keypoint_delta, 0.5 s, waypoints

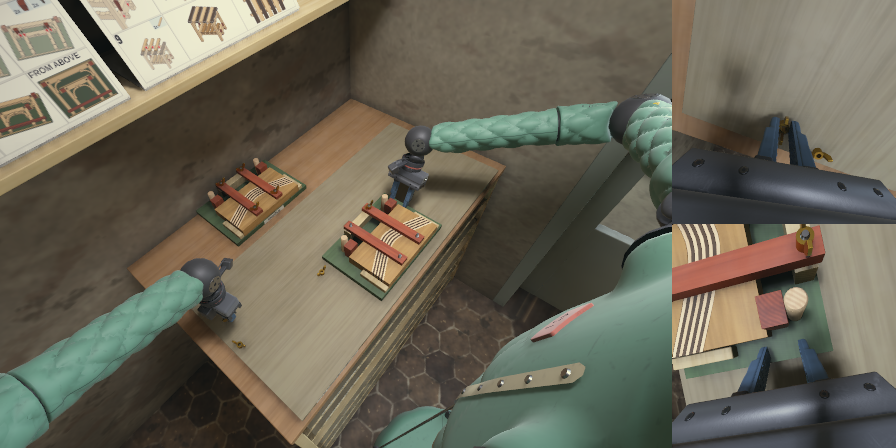R 160 869 742, -24 93 -29, -77 0 64, 40. L -335 873 364, 0 100 0, 88 0 -48, 15. Base. Camera 914, -4 80 60, 100 5 0

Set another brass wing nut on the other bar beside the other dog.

R500511499504499498497500503 L594466573488499508512499492 B500500500
